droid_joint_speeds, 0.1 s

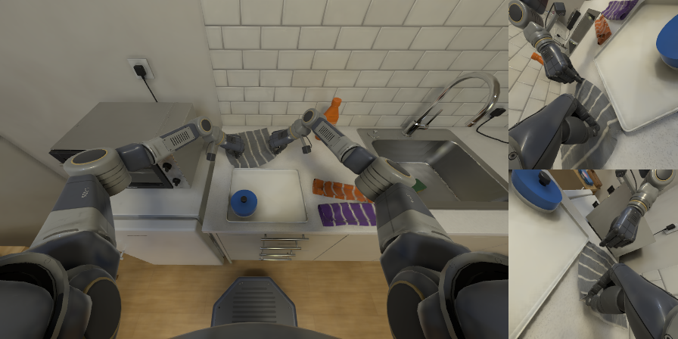R joints 18 70 -73 35 100 -64 -89, 665 -103 967, 24 0 -97, 1 100 0, 0, tips 15 41 125, 16 56 127, 7 45 63, -10 43 56, -22 42 51. L joints 24 76 -96 51 113 -48 -73, 640 80 965, 24 3 -97, -13 99 0, 0, tips 8 -44 124, 18 -47 124, 6 -45 63, -10 -43 56, -22 -42 51. Torso joints 686. Base. Head 0 52. Camera 111 0 1540, 62 0 -79, 0 -100 0

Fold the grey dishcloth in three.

[0.02, 0.01, 0.00, 0.05, -0.02, -0.01, 0.05, 1.00, 0.000, 0.000, 0.000, 0.000, 0.000, 0.000, 0.000, 0.000, 0.000, 0.000, 0.000, 0.000, 0.000, 0.000, 0.000, -0.05, 0.02, 0.07, -0.10, 0.04, -0.12, -0.11, 1.00, 0.000, 0.000, 0.000, 0.000, 0.000, 0.000, 0.000, 0.010, 0.021, 0.000, 0.001, 0.023, 0.001, 0.010, 0.022, 0.000, 0.000, 0.000, 0.00, 0.00, 0.00]
